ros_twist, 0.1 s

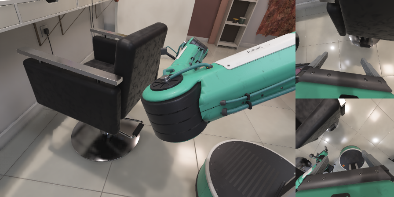R 575 62 1041, 0 0 -100, 0 -100 0, 110. L 486 343 660, 28 34 -90, 49 -86 -18, 110. Camera 93 778 1037, 60 -55 -59, -62 -78 10

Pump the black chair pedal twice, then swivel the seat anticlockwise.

right_twist: {linear: {x: 0.000, y: 0.000, z: 0.000}, angular: {x: 0.00, y: 0.00, z: 0.00}}
right_gripper: {position: 0.110}
left_twist: {linear: {x: 0.016, y: -0.146, z: -0.029}, angular: {x: 0.09, y: -0.43, z: -0.20}}
left_gripper: {position: 0.110}
